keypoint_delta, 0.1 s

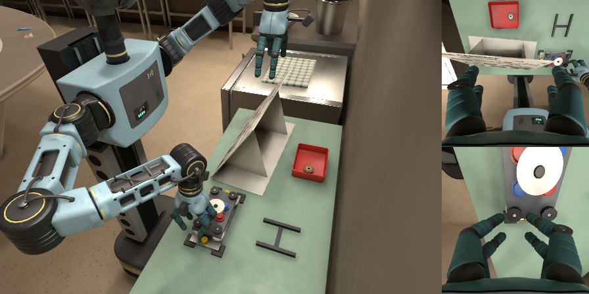R -101 655 423, -3 100 -9, 93 -1 -37, 33, tips 19 -25 131, 19 25 131, -19 25 131, -19 -25 131. L 120 328 702, 0 100 0, -37 0 -93, 112, tips 19 66 131, 19 -66 131, -19 -66 131, -19 66 131. Base. Camera 729, -3 67 75, 100 5 0

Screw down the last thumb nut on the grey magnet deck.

R501513500499499487504500504t500500500i500500500m500500500r500500501 L500500500
